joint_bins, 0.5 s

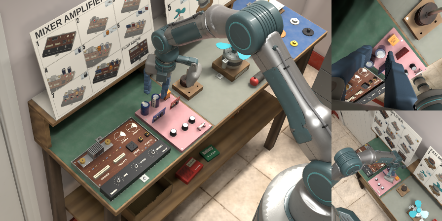R joints 9 51 86 0 42 -125, 650 -99 65, 0 -1 -100, -89 -45 0, 37. Torso joints 249. Base. Camera -42 876 1429, 36 -52 -77, -76 -64 8

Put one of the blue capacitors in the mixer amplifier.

127 128 128 128 128 129 106 128 128 128 128
